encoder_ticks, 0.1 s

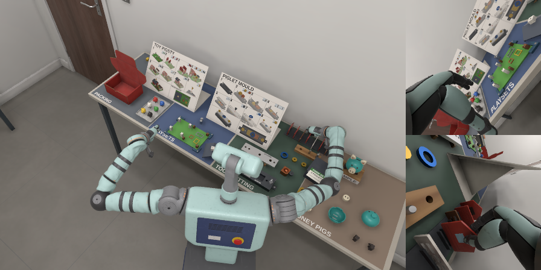R joints 55 65 -9 62 118 -84 -54, 662 -455 71, 41 -9 -91, 44 89 11, 0, tips 13 34 104, 17 45 105, 3 45 105. L joints -15 79 50 130 95 -66 20, 461 400 169, 40 15 -91, -85 44 -30, 81, tips 13 10 103, 18 -89 104, 3 -90 105. Torso joints 133. Base. Camera -442 64 1420, 60 5 -80, 11 -99 2
2676,2790,1949,2756,3392,1093,1436,0,13,34,104,17,45,105,3,45,105,1879,2952,2621,3527,3124,1297,2280,81,13,10,103,18,-89,104,3,-90,105,133,0,0,2048

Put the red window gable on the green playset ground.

2668,2828,1951,2836,3406,1085,1513,0,15,47,99,16,36,101,3,40,102,1879,2951,2622,3527,3124,1297,2280,81,13,10,103,18,-89,104,3,-89,105,133,0,0,2048
